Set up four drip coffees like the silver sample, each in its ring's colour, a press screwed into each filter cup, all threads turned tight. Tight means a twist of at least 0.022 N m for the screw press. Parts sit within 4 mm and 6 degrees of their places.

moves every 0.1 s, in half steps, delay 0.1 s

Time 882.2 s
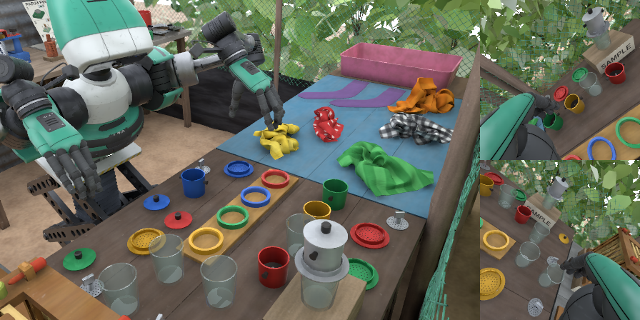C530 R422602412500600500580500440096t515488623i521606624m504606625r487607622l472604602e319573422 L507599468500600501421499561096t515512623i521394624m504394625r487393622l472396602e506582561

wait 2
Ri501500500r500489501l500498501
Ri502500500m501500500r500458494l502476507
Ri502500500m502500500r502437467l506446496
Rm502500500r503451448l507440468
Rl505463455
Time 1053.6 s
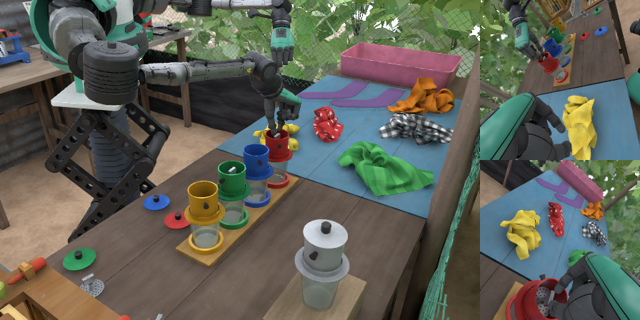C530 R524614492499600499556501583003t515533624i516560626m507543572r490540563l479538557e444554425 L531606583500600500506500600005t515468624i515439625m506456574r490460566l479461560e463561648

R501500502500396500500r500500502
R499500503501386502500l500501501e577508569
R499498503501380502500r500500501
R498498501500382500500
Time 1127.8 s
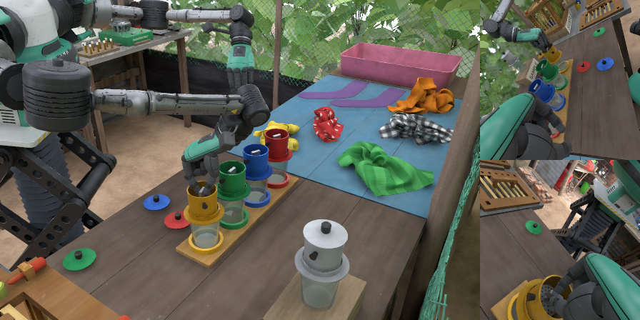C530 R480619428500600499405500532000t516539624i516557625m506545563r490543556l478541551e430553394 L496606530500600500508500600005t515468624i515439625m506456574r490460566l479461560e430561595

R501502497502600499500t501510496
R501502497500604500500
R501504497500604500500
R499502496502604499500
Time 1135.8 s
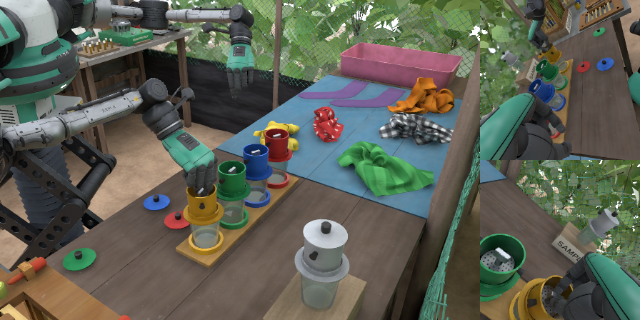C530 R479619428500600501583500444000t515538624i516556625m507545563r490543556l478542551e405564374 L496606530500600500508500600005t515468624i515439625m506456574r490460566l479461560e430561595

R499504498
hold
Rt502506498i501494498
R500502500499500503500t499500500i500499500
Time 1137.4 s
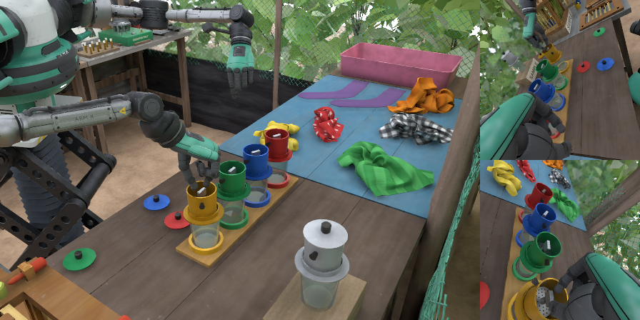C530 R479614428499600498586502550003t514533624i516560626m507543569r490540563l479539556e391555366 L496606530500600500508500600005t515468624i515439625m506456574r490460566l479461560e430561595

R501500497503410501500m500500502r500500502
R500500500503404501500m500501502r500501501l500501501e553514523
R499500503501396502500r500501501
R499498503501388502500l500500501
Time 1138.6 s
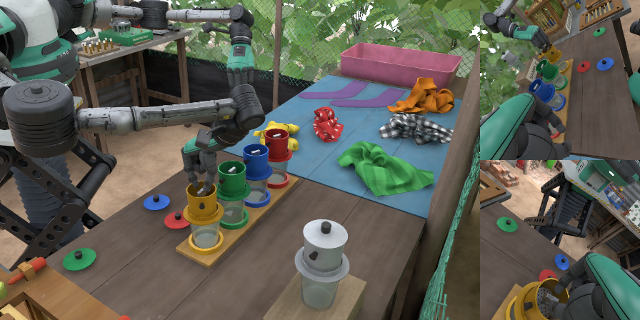C530 R479616428499600500415499553003t515533625i516560626m506544574r490540566l479539560e426560390 L496606530500600500508500600005t515468624i515439625m506456574r490460566l479461560e430561595

R499510498t500505500i501494500
Rt501504498i501495498
Rt502508497i502491496m500500498r500500498l500500498
R500502500t502513495i502487494m500500497r500500497l501500497
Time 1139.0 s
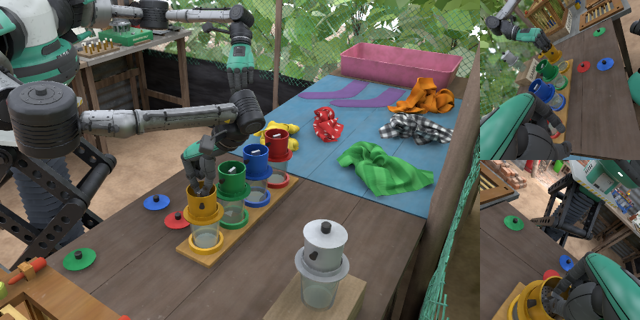C530 R479618428499600500414500551000t515537625i516556627m506544574r490540566l479539560e426561391 L496606530500600500508500600005t515468624i515439625m506456574r490460566l479461560e430561595

Rm500500497
Rm500500497r500500497l501501497
R498500501500512500500m500500497r500500497
R498500501500546500500m500500497l500500498
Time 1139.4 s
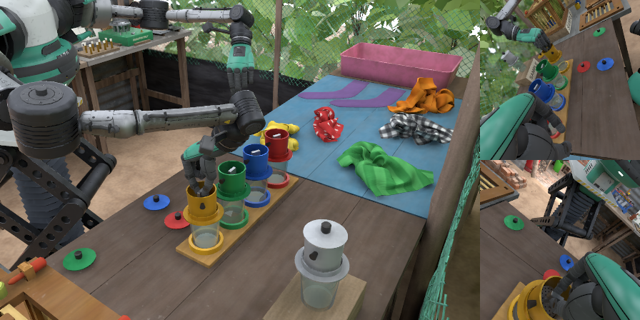C530 R479619428499600499414500551000t515537624i516555625m506544571r490540563l479539556e426561391 L496606530500600500508500600005t515468624i515439625m506456574r490460566l479461560e430561595

R500502500500576500500m500500497r500500497l500500498
R499504498500594500500
R499502498499600498500m500500497r500501497l500501498
R499502498499602498500
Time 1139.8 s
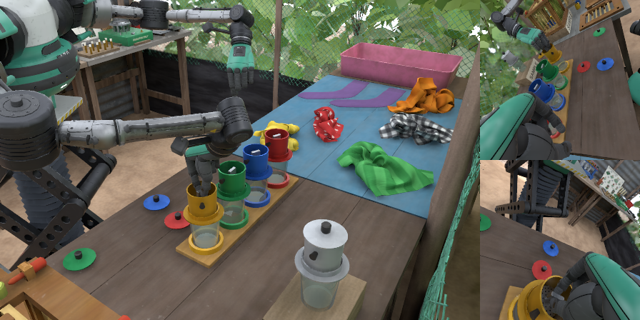C530 R479619428499600499448500585000t515538624i516555625m506544567r490540559l479540554e418563383 L496606530500600500508500600005t515468624i515439625m506456574r490460566l479461560e430561595

R499502498500604500500m500500497l500501498
R499502498500604500500r499501499
R499504498499604498500
R499504498498604497500m500501499r499501499l500501499
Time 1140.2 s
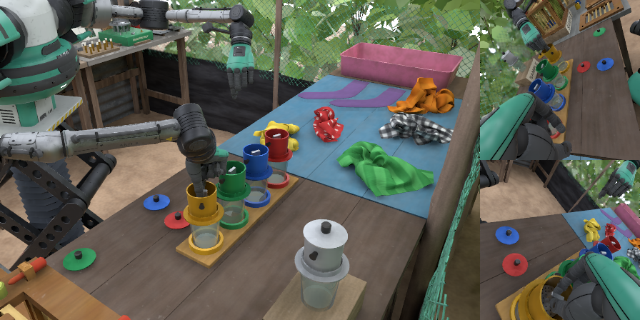C530 R479619428498600499520502598000t514538624i516555625m506544564r490541557l478541551e402562371 L496606530500600500508500600005t515468624i515439625m506456574r490460566l479461560e430561595

R497504499501602497500
R498504501501602497500
R498504501499602498500
R499504503499602498500
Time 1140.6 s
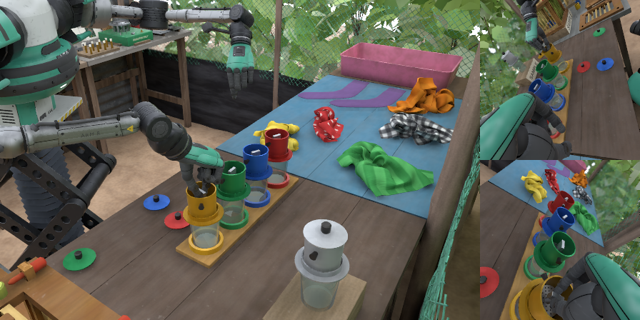C530 R479619428498600499582502557000t514538624i516555625m506545563r490542556l478542551e392558366 L496606530500600500508500600005t515468624i515439625m506456574r490460566l479461560e430561595

R501504502499604498500
R501504502499604498500
R500504500497604499500
R500504500497600499500
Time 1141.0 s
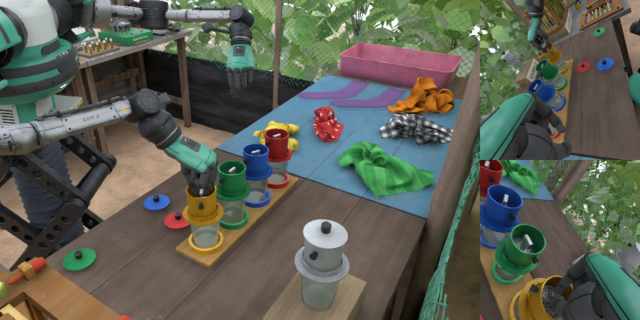C530 R479619428499600500599501485000t514538624i516555625m506545563r490542556l478542551e396563369 L496606530500600500508500600005t515468624i515439625m506456574r490460566l479461560e430561595

R498504501497566499500
R498504501497526499500
hold
hold
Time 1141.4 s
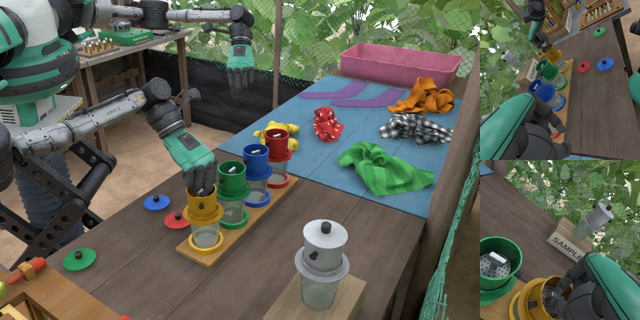C530 R480619428500600500580500440000t514538624i516555625m506545563r490542556l478542551e405569375 L497606530500600500508500600005t515468624i515439625m506456574r490460566l479461560e430561595

R499502498t502507498i501493498
R500500500t500501500i500499500
Rt500499500i500501500
R500496500500496500500t500498500i500501500
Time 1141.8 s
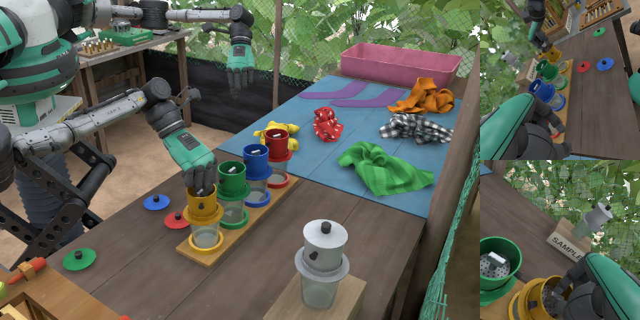C530 R479619428500600500580500440000t514537624i516556626m506545563r490542556l478542551e406569375 L496606530500600500508500600005t515468624i515439625m506456574r490460566l479461560e430561595

R499486498500474500500t500498500i500502500
R499476498500446500500t500498500i500502500
R498478501501418502500e446454461
R497484499501398502500i500502500m500498503r500500503l500499503
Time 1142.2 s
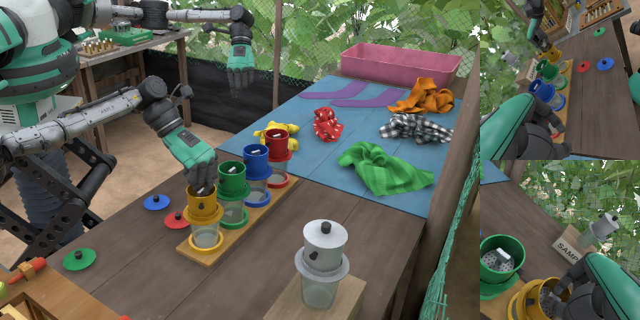C530 R480616428499600499590500457002t514535624i516558626m506545563r490542556l478542551e402566372 L497606530500600500508500600005t515468624i515439625m506456574r490460566l479461560e430561595

R499488498503394501500t501499500m500499503r500499504
R501494497503402501500m500499507r501497505l501498506
R502498499502408499500m500500506r500499505l500499503
R502498499502410499500m500500503r500500504l500500503
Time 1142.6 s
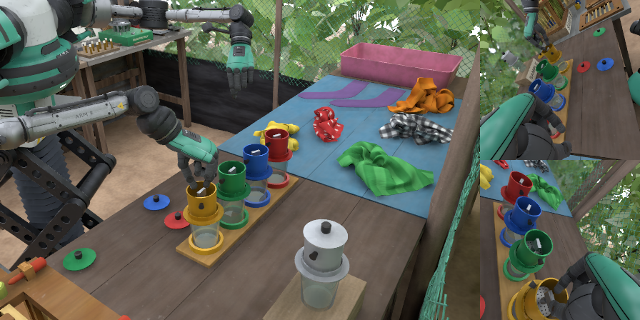C530 R479614428498600499596502529003t515533624i516560626m507544567r490541560l478540554e391558366 L496606530500600500508500600005t515468624i515439625m506456574r490460566l479461560e430561595

R502498499503410501500m500500502r500501503l500500502
R502498499503406501500m500500502r500500502
R501500502503402501500r500500502
R501500502503394501500m500500502l501500501
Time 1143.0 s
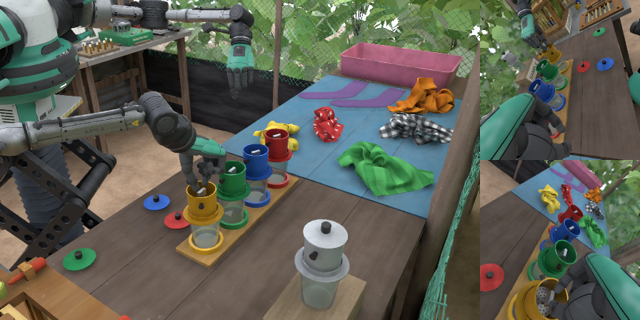C530 R479614427499600498556502583003t515533624i516560626m507543572r490541565l478540558e394559367 L496606530500600500508500600005t515468624i515439625m506456574r490460566l479461560e430561595

R501500502501388502500m500500502e582518544
R498500501501384502500
R498500501501384502500l500499501
R498500501500390500500
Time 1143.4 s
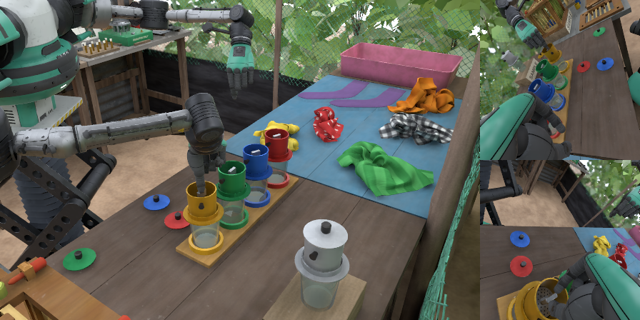C530 R479614427500600500479500598003t515533624i516560626m507543574r490541566l479540559e410563376 L496606530500600500508500600005t515468624i515439625m506456574r490460566l479461560e430561595

R498500501498400501500e568492563
R500504500498422501500
R499514498498450501500i499499500
R499522498497474499500t500505500i500494500
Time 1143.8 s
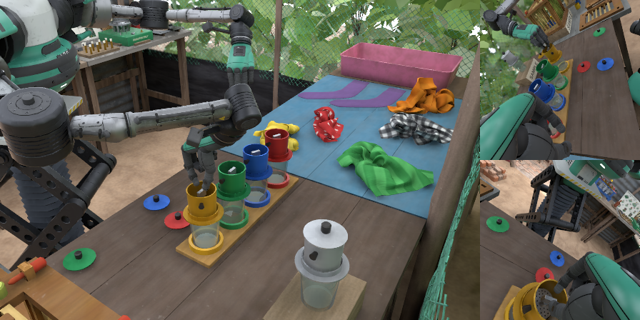C530 R479614428500600501420499560003t515533624i516560626m507543574r490540566l478539560e424563389 L497606530500600500508500600005t515468624i515439625m506456574r490460566l479461560e430561595

R499520498497490499500
R499514498t500505500i501493500
Rt501502499i501496499
Rt501507498i501492497m500500499r500500499l501500499
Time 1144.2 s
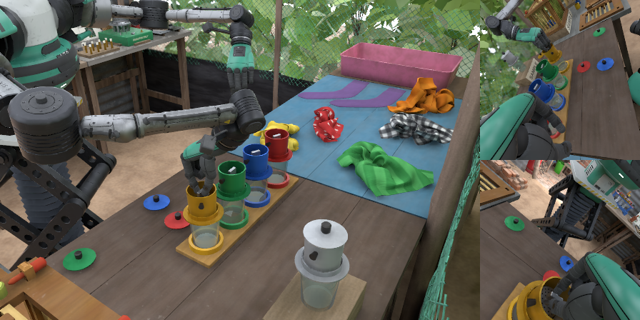C530 R479618428499600500413499550000t515536625i516556627m507543574r490540566l478539560e426564391 L496606530500600500508500600005t515468624i515439625m506456574r490460566l479461560e430561595

Rt501511496i502488495m500500497r500500497l501500497
Rt501513496i502487495
R500500500500522500500t501513495m500500497r500500497l501500497
R500502500499558498500t501513496m500500497r500500497l501501497
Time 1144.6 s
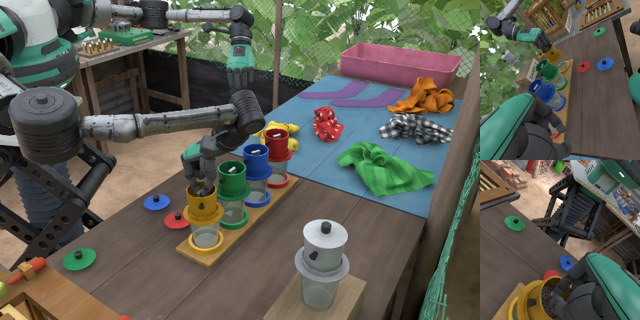C530 R479619428499600499413500550000t515537624i516555626m507543572r490540564l479539557e426564391 L496606530500600500508500600005t515468624i515439625m506456574r490460566l479461560e430561595

R499504498499586498500m500500497
R499504498500598500500t502512496m500500497r500500497l500500498
R499502498500602500500m500500497l500500498
R500502500499602498500t503512496m500500497r500501497l500500498
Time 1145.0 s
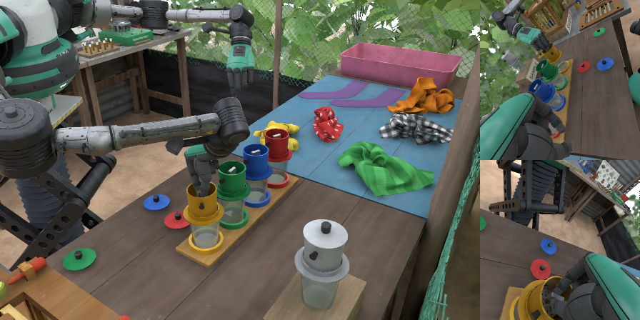C530 R479619428499600499453501588000t514537624i516555626m507544568r490540560l479540554e416566382 L496606530500600500508500600005t515468624i515439625m506456574r490460566l479461560e430561595

R500502500501604497500
R502504499501604497500m500500497r500501498l500501499
R501504497501602497500
R499502498499602498500
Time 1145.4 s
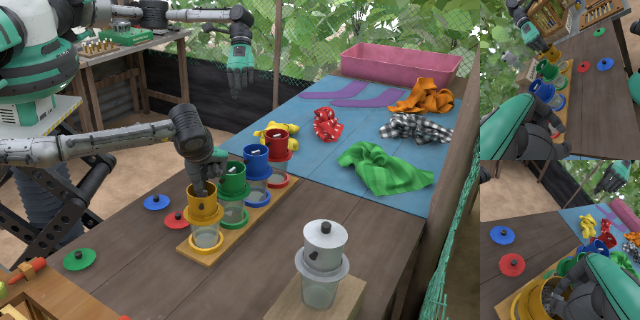C530 R479619428499600499527502596000t514537624i516555626m507544565r490541558l479540552e400564371 L496606530500600500508500600005t515468624i515439625m506456574r490460566l479461560e430561595

R498504501499602498500m500501499r499501499l500501499
R499504503501602497500
R499504503501602497500
R498504501499604498500
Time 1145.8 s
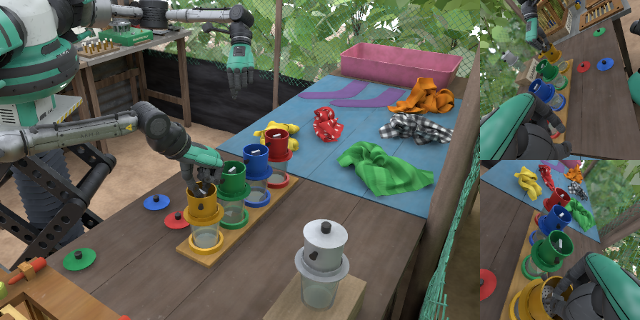C530 R479619428499600499585502552000t514537624i516555626m507545563r490542557l478541551e391561367 L496606530500600500508500600005t515468624i515439625m506456574r490460566l479461560e430561595

R501504502499604498500
R503504501499604498500
R502504499497604499500
R500504500497592499500t504513496r500501499
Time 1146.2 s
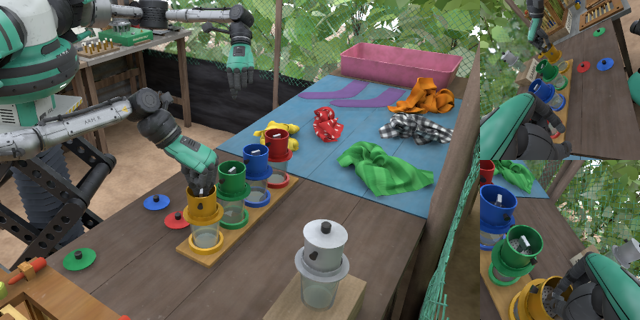C530 R480619428499600500598501479000t514537624i516555626m507545563r490542556l478542551e396567370 L496606530500600500508500600005t515468624i515439625m506456574r490460566l479461560e430561595

R498504501497554499500
hold
hold
Rt503511496i502489496
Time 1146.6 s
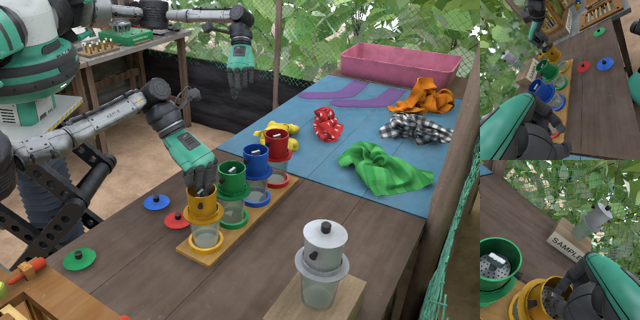C530 R480619428500600500580500440000t515537624i516555626m507545563r490543556l478542551e404573377 L496606530500600500508500600005t515468624i515439625m506456574r490460566l479461560e430561595

R500502500499500503500t502505499i501495499
R500500500t500499500i500501500
R500498500498496501500t500499500
R500488500500474500500t500498500i500501500
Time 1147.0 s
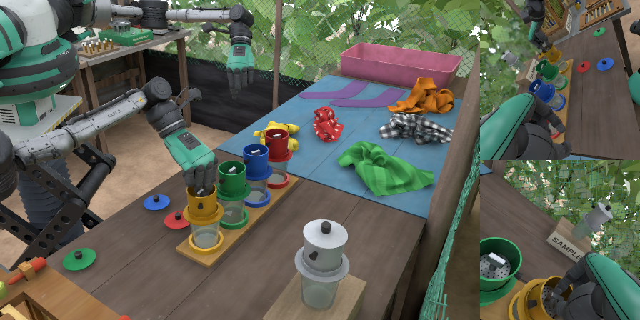C530 R480619428499600500580500440000t514536624i516556626m507545563r490543556l478542551e404573377 L496606530500600500508500600005t515468624i515439625m506456574r490460566l479461560e430561595

R499478498501446502500t500498500i499502500
R499476498501416502500t500497500i499503500
R499482498503398501500t500498500i499504500m500500502r500499501l500499501
R498490501502396499500t501500500r500499502e449448466
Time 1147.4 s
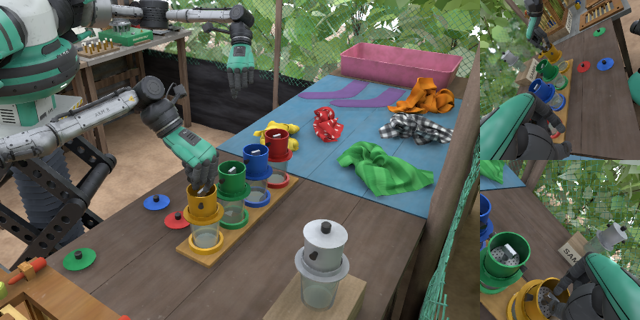C530 R480616428498600499596501473003t514533624i516558626m507545563r490543556l478542551e398568371 L496606530500600500508500600005t515468624i515439625m506456574r490460566l479461560e430561595

R500496500502402499500m500499507r500498506l501498505e469458478
R502496499503406501500m500499504r500499504l501499504
R502498499503410501500i500500499m500498505
R502496499504410499500m500499504r500500502l500500502
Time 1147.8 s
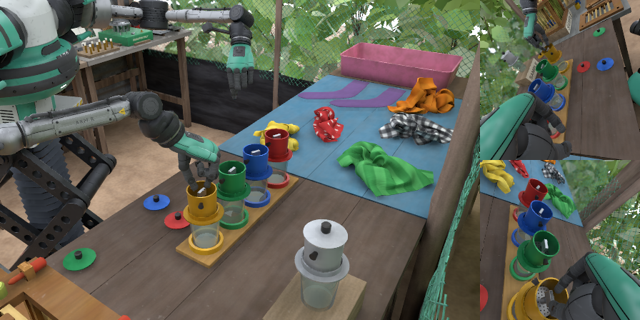C530 R479615428498600498589502545004t515533624i515561626m507544569r490541561l479540555e391560366 L496606530500600500508500600005t515468624i515439625m506456574r490460566l479461560e430561595

R502500499503408501500
R502498499503402501500m499500502r500500502l500500502
R500500500503396501500m499501502r500500502
R499500503503388501500r500500502l500500502
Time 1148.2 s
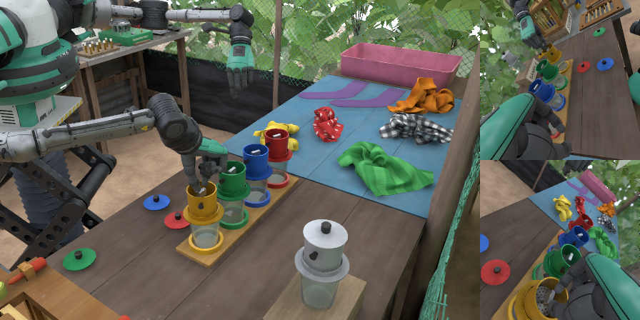C530 R479614427499600499541501591003t515533624i516561625m507543572r490541563l478540557e397563369 L496606530500600500508500600005t515468624i515439625m506456574r490460566l479461560e430561595

R499500503500384500500r500500502e591512558
R499498503500384500500r500500502l501500501e592496564
R498498501498390501500l501500501
R497500499498400501500
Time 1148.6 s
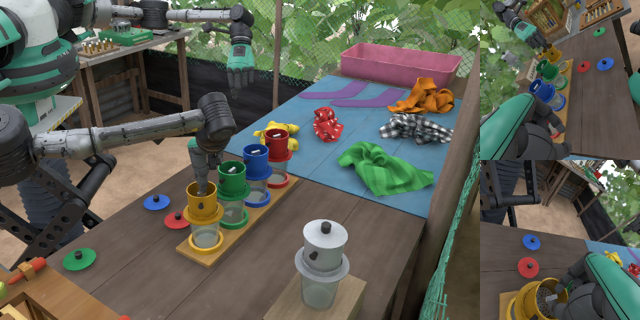C530 R480614428500600500459500591004t515533624i516561625m506543574r490541565l478539559e415566380 L497606530500600500508500600005t515468624i515439625m506456574r490460566l479461560e430561595

R499506498498422501500
R499516498498450501500i500501500e530494531
R499522498498474501500t500505500i500496500
R499518498
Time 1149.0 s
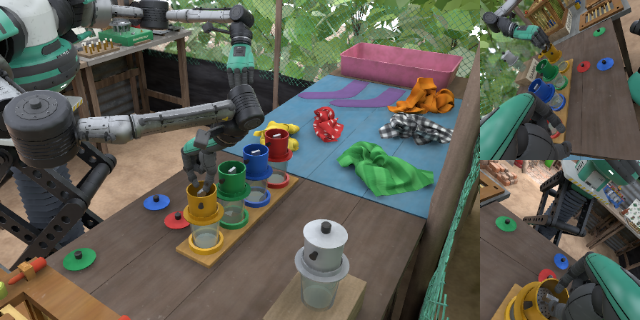C530 R479616428499600501416499554004t515533624i516561625m506543574r490541566l479539559e425565391 L496606530500600500508500600005t515468624i515439625m506456574r490460566l479461560e430561595

R499514498t500505500
Rt500500499i501496500
Rt500503499i500497499
Rt501508497i501493497m500500498r500500498l500500499
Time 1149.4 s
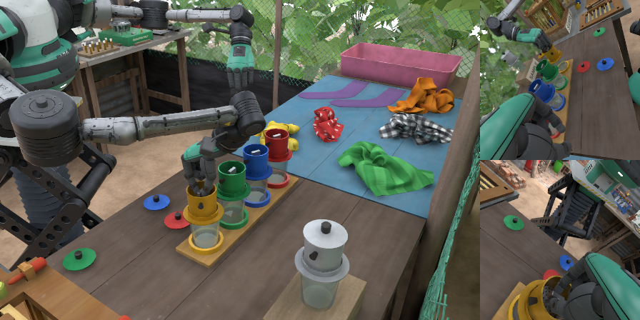C530 R479619427499600500414499551000t515537625i516558626m506543574r490541566l479539559e426565392 L496606530500600500508500600005t515468624i515439625m506456574r490460566l479461560e430561595

Rt501513496i501490496m500500497r500500497l500500497
R500500500500522500500t501513496i502490496l501500497
R498500501499556498500t501512496m500500497r500500497
R498502501499582498500m500500497r500500497l501501498
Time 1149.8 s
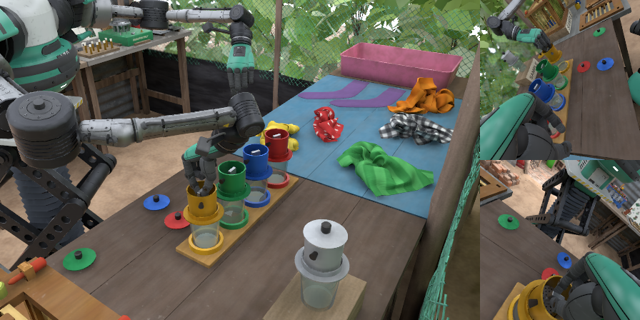C530 R479619428499600500421500561000t515538624i516556625m506544571r490541563l479539557e425566391 L497606530500600500508500600005t515468624i515439625m506456574r490460566l479461560e430561595

R497502499500596500500m500500497l500500498
R499502498500602500500m500500497r500500497l500500498
R499502498499604498500m500500497l500500498
R500502500499604498500
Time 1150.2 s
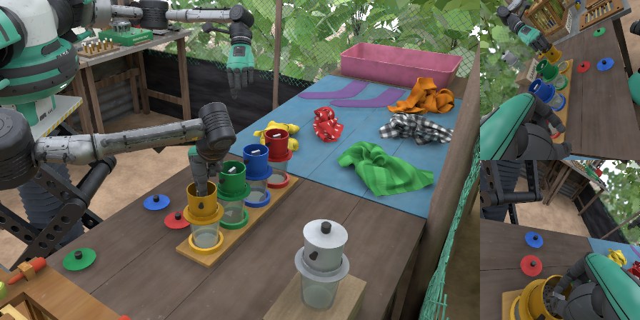C530 R479619428499600499479501598000t514539624i517556625m506544567r490540560l479540554e412568379 L496606530500600500508500600005t515468624i515439625m506456574r490460566l479461560e430561595

R500504500499602498500t502511496m500500497r500501497l500501498
R500504500501602497500
R498504501501604497500
R498504501499602498500t503511497m500501498r500501499l500501499
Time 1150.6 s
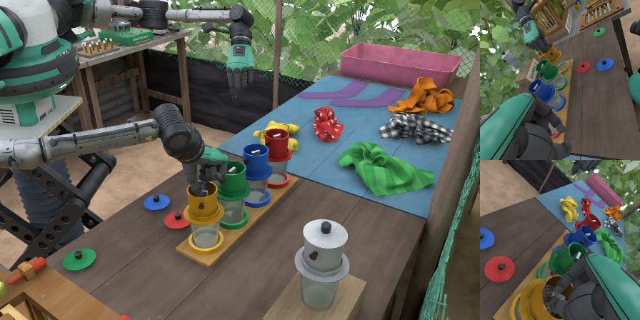C530 R479619428499600499553502585000t515539624i517556625m506544564r490541557l478541552e397565370 L496606530500600500508500600005t515468624i515439625m506456574r490460566l479461560e430561595

R498504501499602498500
R499506503499602498500
R499506503499602498500r499501499
R501504502499604498500
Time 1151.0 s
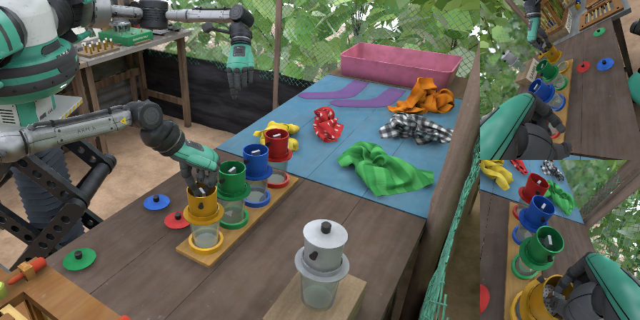C530 R479619428498600499597502526000t515539624i517557625m506545563r490542556l478542551e391563367 L496606530500600500508500600005t515468624i515439625m506456574r490460566l479461560e430561595

R503504501499604498500
R503506501497604499500
R501504502497592499500
R500504500497554499500
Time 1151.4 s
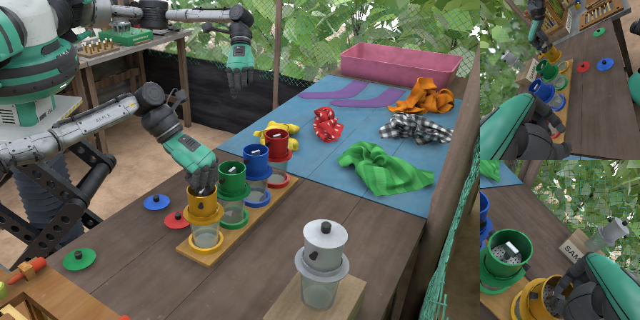C530 R480619428499600501588501453000t515539624i517556625m506545563r489543556l478542551e399572373 L496606530500600500508500600005t515468624i515439625m506456574r490460566l479461560e430561595

hold
hold
R499502498t503510497i501491497
R500502500497500502500t501504499i500496499
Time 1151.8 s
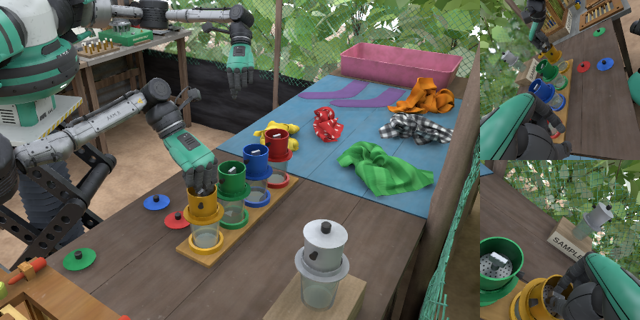C530 R480619428500600500580500440000t515539624i517556625m506545563r489543556l478542551e404575377 L496606530500600500508500600005t515468624i515439625m506456574r490460566l479461560e430561595

R500500500t499500500i500501500
R500498500498496501500t499499500
R500486500500474500500t500498500i500501500
R500476500501446502500i500501500
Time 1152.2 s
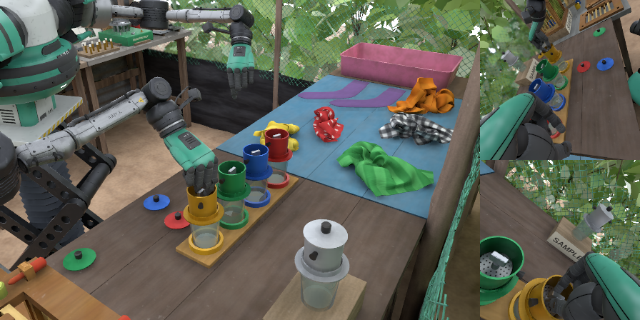C530 R480619429499600499582500443000t515537625i516558625m506545563r489543556l478542551e404575377 L497606530500600500508500600005t515468624i515439625m506456574r490460566l479461560e430561595

R499476498501416502500
R499482498503396501500t500498500m500500502r500499501l500499501e439440454
R499490498503394501500t500497500r501497503l500500503e450444464
R501494497503402501500i499501500m500499507r500498506l501498505e466460477
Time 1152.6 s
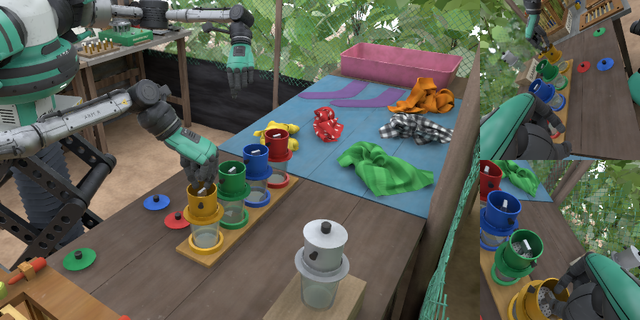C530 R479615428498600499600502503002t515535624i516559625m506545564r490542557l478541552e395566369 L496606530500600500508500600005t515468624i515439625m506456574r490460566l479461560e430561595

R501498497503406501500m500497506r500499504l501499503
R503496498503408501500m500499506r500500503l501498503
R502498499503410501500m500500505r500500502l501499503
R502498499503404501500r500500502
